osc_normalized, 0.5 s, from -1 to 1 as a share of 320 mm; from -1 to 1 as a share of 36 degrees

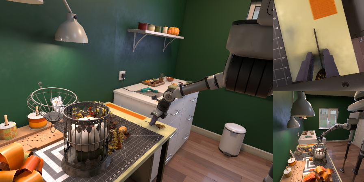R 713 -290 15, 39 5 -92, 13 -99 0, 21. Camera 160 476 497, 65 -70 -29, -71 -70 10

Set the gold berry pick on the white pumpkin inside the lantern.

[0.000, 0.000, 0.000, 0.000, 0.000, 0.000, 1.00]
